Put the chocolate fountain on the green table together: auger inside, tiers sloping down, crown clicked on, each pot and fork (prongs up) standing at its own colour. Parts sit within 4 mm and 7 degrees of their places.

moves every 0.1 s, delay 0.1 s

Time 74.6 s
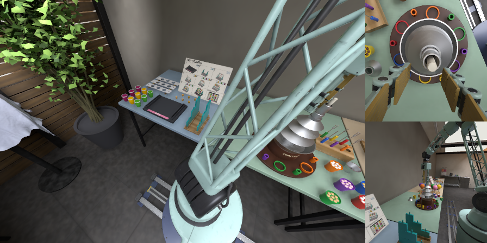C546 R649589362501600499409501458061e560446308

R517519547501501501497
R525526541
R529532536502501500495
R531535530
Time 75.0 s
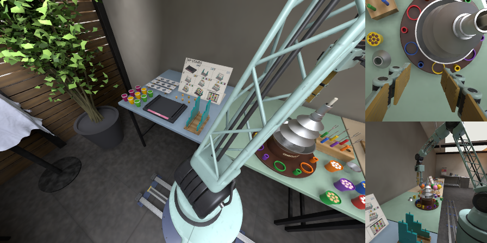C546 R656597381499600498409498459061e571453321

R532538528
R532540525
R533541523502501498500
R533541522
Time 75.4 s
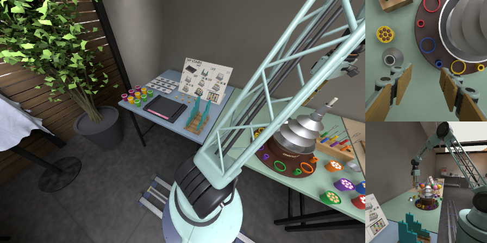C546 R670615394498600498408498461056e591467337

R532542521
R531543521
R531543520501501498500
R530542519
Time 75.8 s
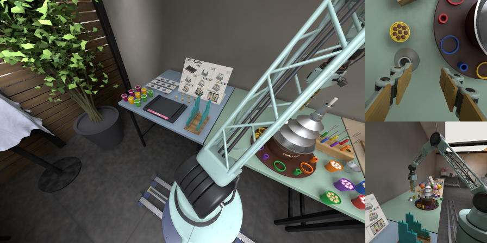C546 R683632403498600498408498461056e605481347

R527542517
R521537513
R515531509502501498500
R508522504
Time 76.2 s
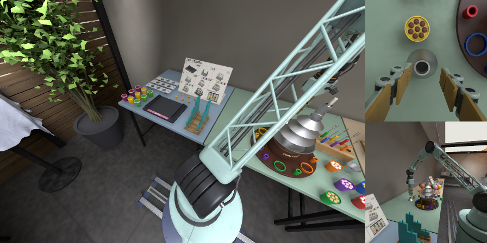C546 R692647409498600498407498462056e615494354

R504514501
R501506500
hold
hold
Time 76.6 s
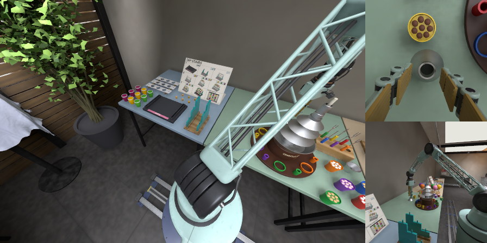C546 R693651409499600499407499462056e616496354

R500500499
hold
hold
R499504500
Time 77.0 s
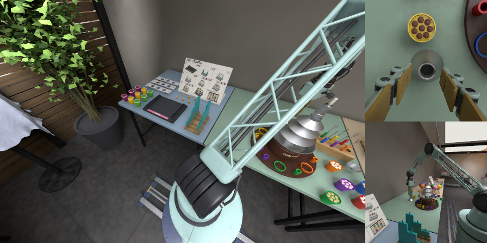C546 R693651409500600500407500462056e616495354

R498509499
R499514499
R500515499
R500512500
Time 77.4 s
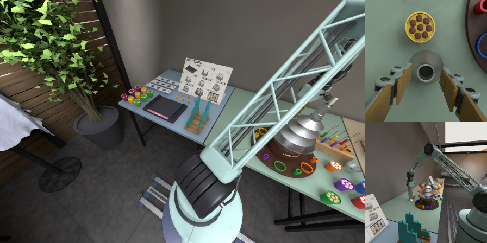C546 R692656408500600500407500462056e618497355

R500507500
R500503501
hold
R500500500
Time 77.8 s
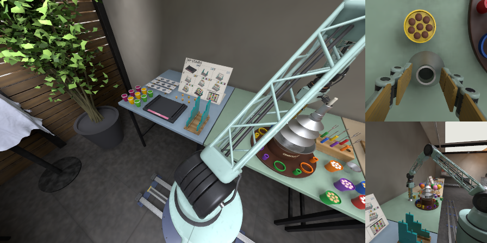C546 R692658409500600500407500462056e618498356

R500499500500500500471
R500500500
hold
hold
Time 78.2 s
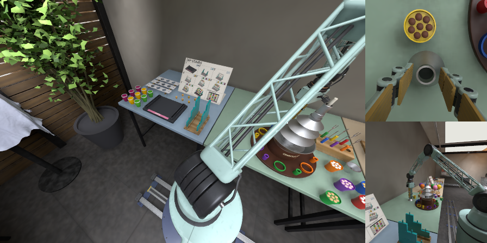C546 R692658409500600500407500462046e618498356

hold
hold
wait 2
R500491500
R498481499
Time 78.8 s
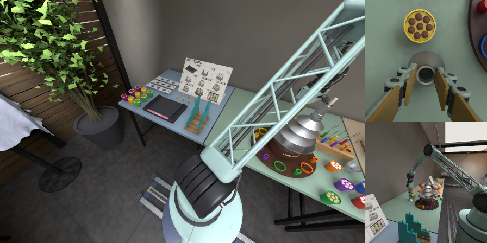C546 R692658409500600500407500462036e618498356

R493465496
R489454492
R485446487500501500500
R484446484
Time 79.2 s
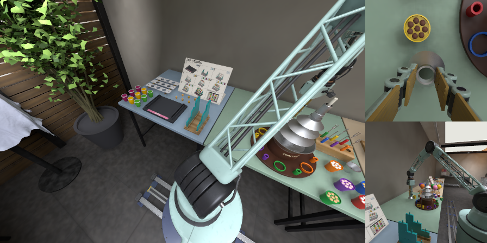C546 R690645407501600500407501462036e612490352

R484447481
R484448480
R485448479498501502500
R485448478
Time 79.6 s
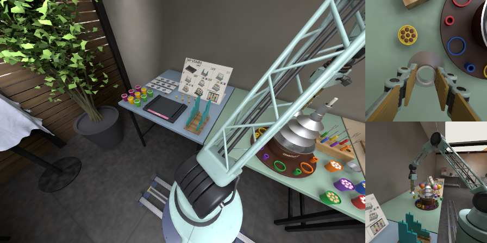C546 R683623400502600501407502463036e600475342

R485448477
R485448476
R485449476499501501500
R484449476
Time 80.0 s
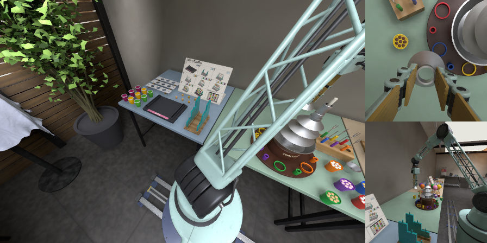C546 R677601391501600501407501464036e588464331

R484449476
R484450475
R483451474499501502500
R482452472
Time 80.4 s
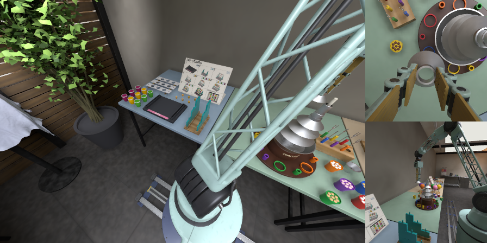C546 R670578379502600501406502465036e573452318

R480454469
R478458466
R475467462498501501500
R474476461
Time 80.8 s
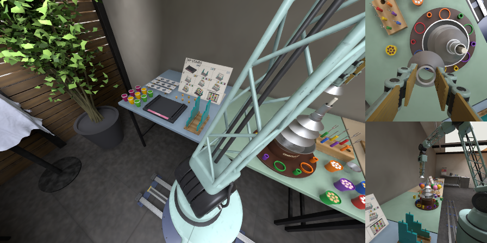C546 R661559366501600501406502466036e559446307

R477489464
R481499470
R488507481498501502500
R494509491
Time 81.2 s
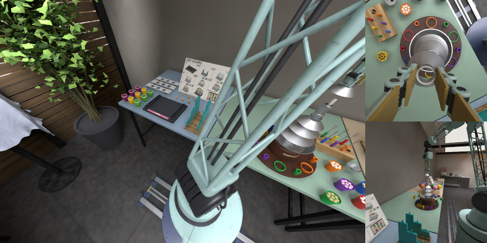C546 R653555354502600501406502466036e550442300

R500507498
hold
hold
hold
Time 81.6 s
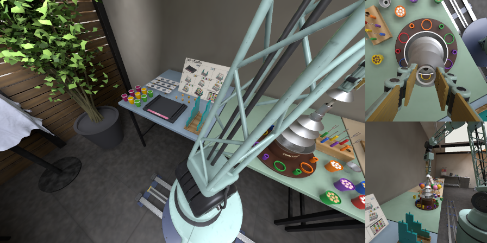C546 R651558351500600499406500467036e550442300

R499509500
R499518499
R500529500
R500534500
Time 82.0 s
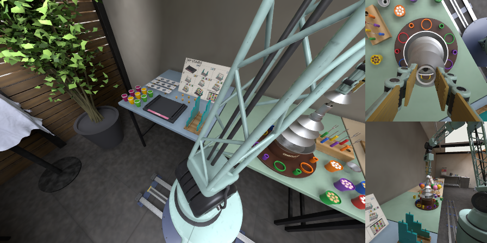C546 R651561351500600499406500467036e551443300

R500531500
R500523500
R500517500
R500518500
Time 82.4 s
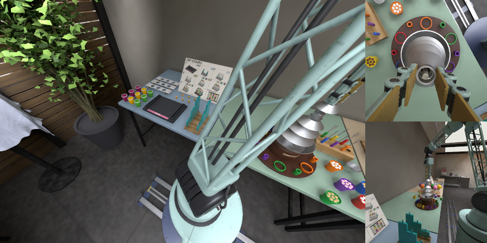C546 R651574351500600499406500467036e555444302

R499520499
R500523500
R500520500
R500513500
